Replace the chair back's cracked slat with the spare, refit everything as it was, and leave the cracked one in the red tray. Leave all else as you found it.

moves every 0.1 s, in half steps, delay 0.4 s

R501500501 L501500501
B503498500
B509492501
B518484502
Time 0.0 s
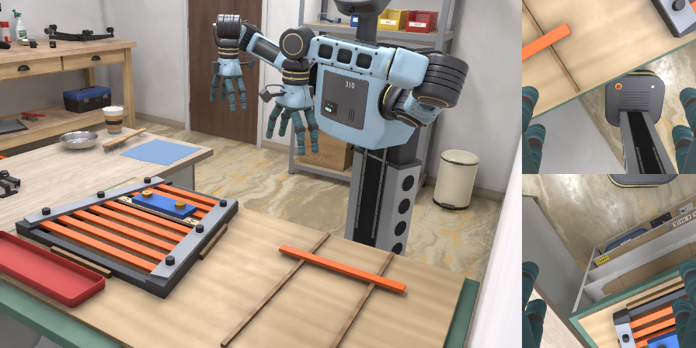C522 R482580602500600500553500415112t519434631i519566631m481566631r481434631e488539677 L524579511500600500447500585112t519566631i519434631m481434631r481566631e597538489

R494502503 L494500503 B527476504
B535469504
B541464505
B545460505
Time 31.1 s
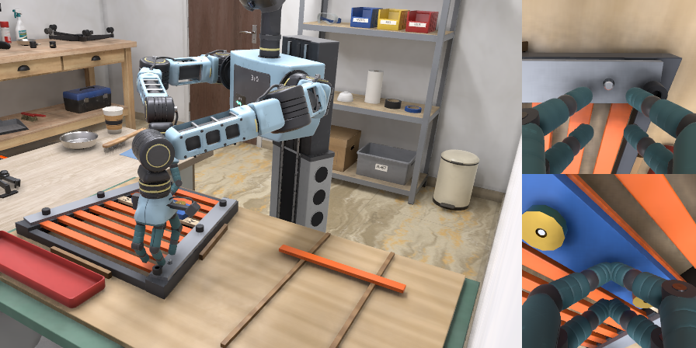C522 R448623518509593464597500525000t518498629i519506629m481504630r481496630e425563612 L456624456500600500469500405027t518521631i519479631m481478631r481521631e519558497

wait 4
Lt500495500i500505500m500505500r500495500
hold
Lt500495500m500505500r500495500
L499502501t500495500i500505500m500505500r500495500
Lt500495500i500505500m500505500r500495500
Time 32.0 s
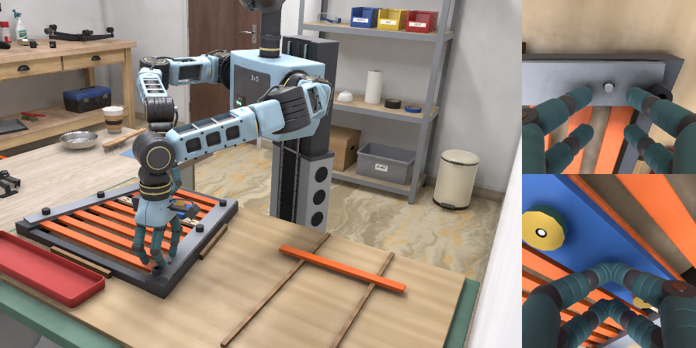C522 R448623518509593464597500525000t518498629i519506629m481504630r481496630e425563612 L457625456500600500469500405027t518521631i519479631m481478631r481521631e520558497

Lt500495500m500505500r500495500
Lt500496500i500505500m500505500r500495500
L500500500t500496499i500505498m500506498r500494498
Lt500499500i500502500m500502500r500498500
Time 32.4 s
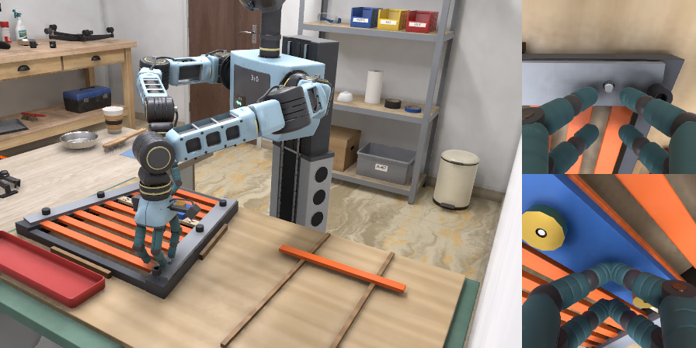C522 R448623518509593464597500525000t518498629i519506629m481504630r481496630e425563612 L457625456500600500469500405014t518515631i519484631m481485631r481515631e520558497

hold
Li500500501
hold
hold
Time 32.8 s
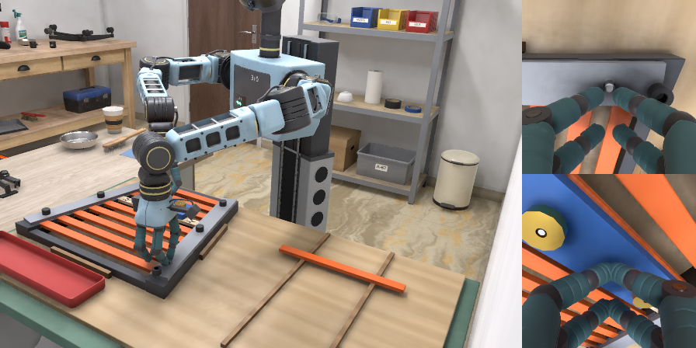C522 R448623518509593464597500525000t518498629i519506629m481504630r481496630e425563612 L457625456500600500469500405005t518510631i519489631m481490631r481510631e520558497

Lt500512500i500489500m500488500r500512500
hold
Li500490500m500490500
hold
L500500500
hold
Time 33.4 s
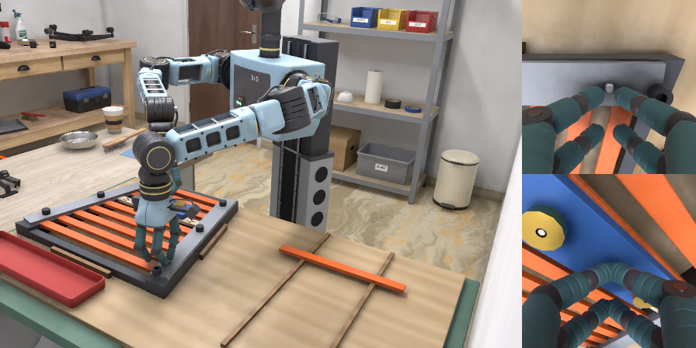C522 R448623518509593464597500525000t518498629i519506629m481504630r481496630e425563612 L457625456500600500469500405013t518515631i519486631m481486631r481514631e520558497

hold
L500490500
L500480500e500484503
L500470500
L500470500
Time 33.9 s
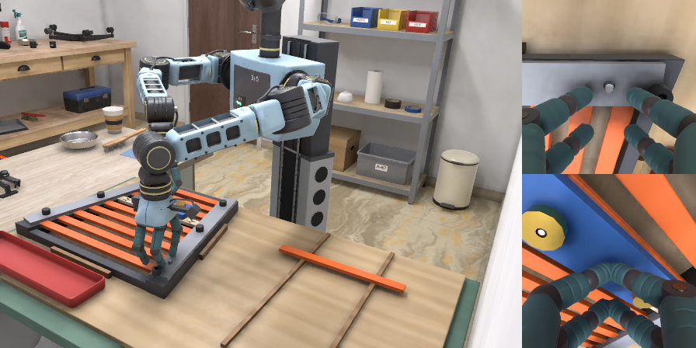C522 R448623518509593464597500525000t518498629i519506629m481504630r481496630e425563612 L457625456500600500469500405027t518522631i519479631m481478631r481522631e520558497

L501478501
hold
hold
hold
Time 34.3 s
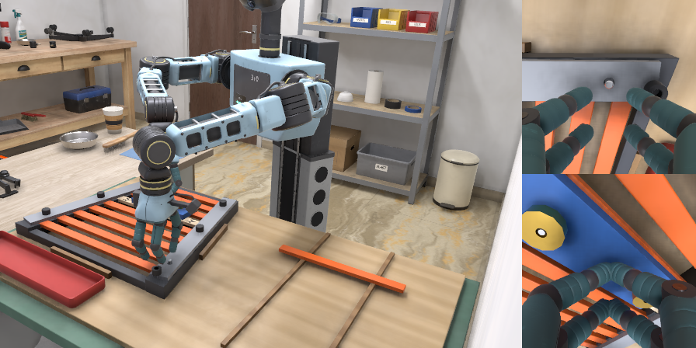C522 R448623518509593464597500525000t518498629i519506629m481504630r481496630e425563612 L457622456500600500469500405027t518522631i519479631m481478631r481522631e520556497

hold
L496510502
L494518503
L494526503
L496526502
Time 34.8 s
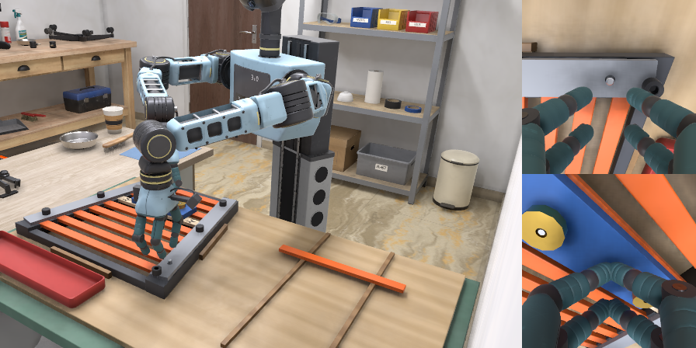C522 R448623518509593464597500525000t518498629i519506629m481504630r481496630e425563612 L457619456500600500469500405027t518522631i519479631m481478631r481522631e521555497

L497522500
L499516501
L499512501
hold
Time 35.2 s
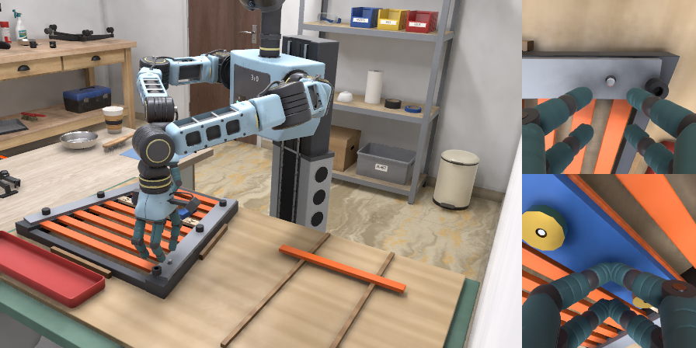C522 R448623518509593464597500525000t518498629i519506629m481504630r481496630e425563612 L457622456500600500469500405027t518522631i519479631m481478631r481522631e520556497

hold
hold
hold
L501498499
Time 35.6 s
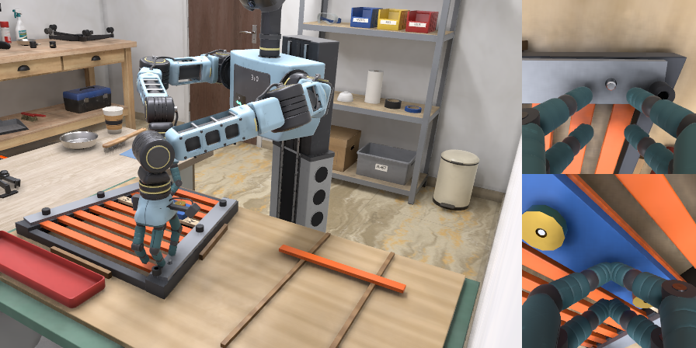C522 R448623518509593464597500525000t518498629i519506629m481504630r481496630e425563612 L456625457500600500469500405027t518522631i519479631m481478631r481522631e519557497

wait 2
L500502497
hold
L500504500
L499502501
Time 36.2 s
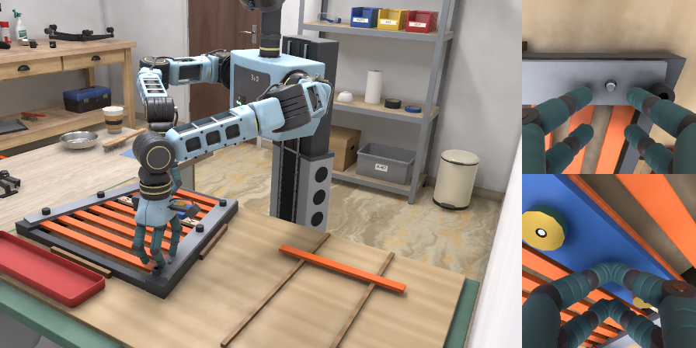C522 R448623518509593464597500525000t518498629i519506629m481504630r481496630e425563612 L457625456500600500469500405027t518522631i519479631m481478631r481522631e520557497

hold
hold
Lt500495500i500505500m500505500r500495500
hold
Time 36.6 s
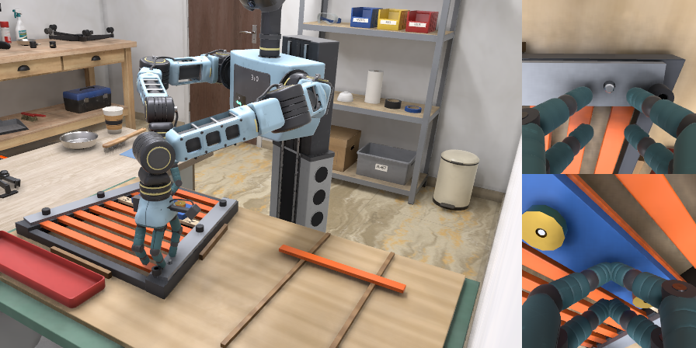C522 R448623518509593464597500525000t518498629i519506629m481504630r481496630e425563612 L457625456500600500469500405027t518522631i519479631m481478631r481522631e519557497

Lt500495500i500505500m500505500r500495500
Lt500495500i500505500m500505500r500495500
Lt500495500i500505500m500505500r500495500
Lt500495500i500505500m500505500r500495500
Lt500496500i500505500m500505500r500495500
Lt500492497i500513495m500513495r500487495
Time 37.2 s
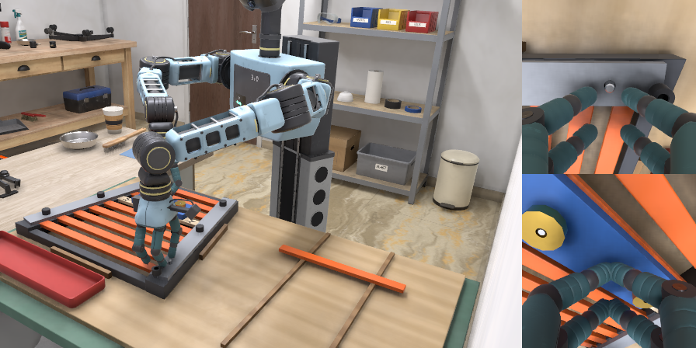C522 R448623518509593464597500525000t518498629i519506629m481504630r481496630e425563612 L457625456500600500469500405017t518517631i519483631m481483631r481517631e519557497

Lt500498500i500502500m500502500r500498500
hold
Lt500502502i500496502
hold
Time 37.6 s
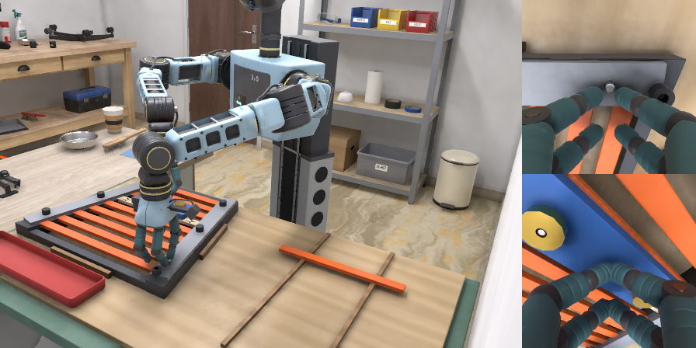C522 R448623518509593464597500525000t518498629i519506629m481504630r481496630e425563612 L457625456500600500469500405007t518512631i519488631m481488631r481512631e519557497

Lt500501500i500499500
hold
hold
L500498500t500511500i500489500m500488500r500512500
hold
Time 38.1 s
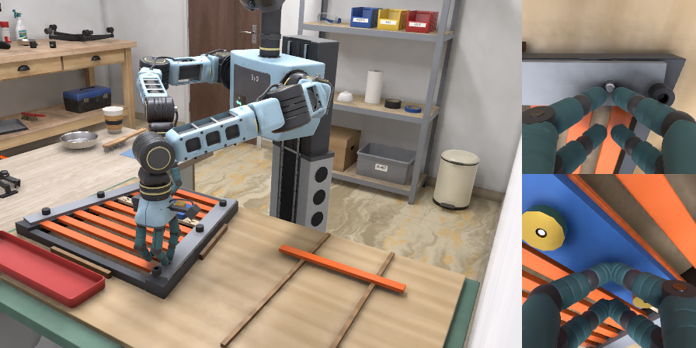C522 R448623518509593464597500525000t518498629i519506629m481504630r481496630e425563612 L457625456500600500469500405004t518510631i519490631m481490631r481510631e519557497

Li500490500
L500502500
hold
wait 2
Lt500495500i500505500m500505500r500495500
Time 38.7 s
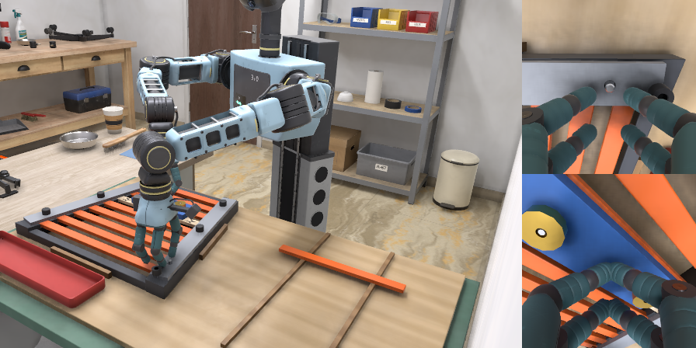C522 R448623518509593464597500525000t518498629i519506629m481504630r481496630e425563612 L457625456500600500469500405023t518520631i519481631m481480631r481520631e520557497

hold
Lt500495500i500505500m500505500
Lt500494500i500505500m500505500r500495500
Lt500495500i500505500m500505500r500495500
Lt500495500i500505500m500505500r500495500
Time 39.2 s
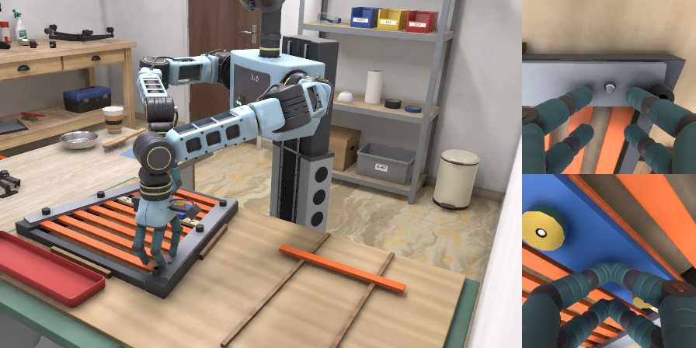C522 R448623518509593464597500525000t518498629i519506629m481504630r481496630e425563612 L457625456500600500469500405025t518520631i519479631m481479631r481521631e520557497

Li500505500m500505500r500495500
Lt500493497i500510496m500510496r500490496
Lt500499500i500502500m500502500r500498500
hold
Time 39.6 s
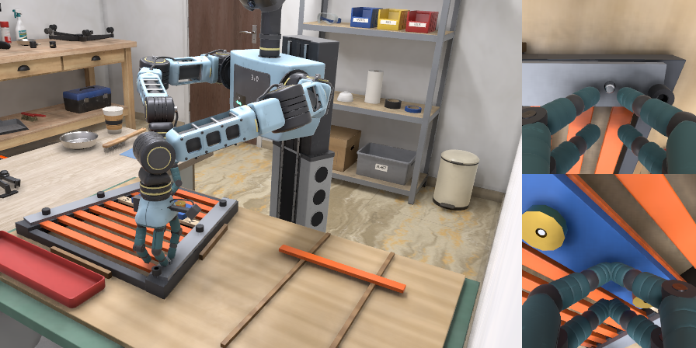C522 R448623518509593464597500525000t518498629i519506629m481504630r481496630e425563612 L457625456500600500469500405012t518513631i519485631m481485631r481515631e520557497

hold
L499500501t500514500i500486501m500487501r500513501
L499498501t501516499i500487500
L497500500t500511500i500490500
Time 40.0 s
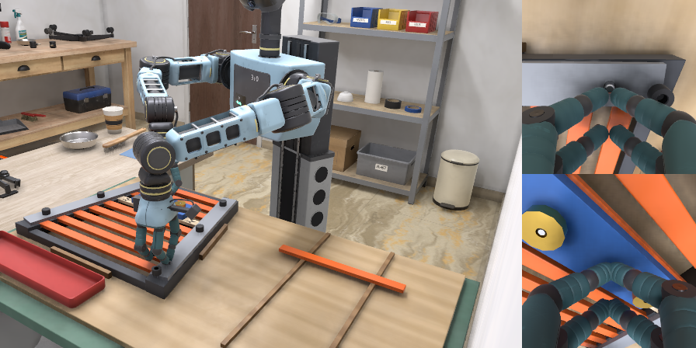C522 R448623518509593464597500525000t518498629i519506629m481504630r481496630e425563612 L457625456500600500469500405000t518509630i519492630m481493630r481508629e520557497

L499502499t500503500
Lt500498500
hold
Lt500499500
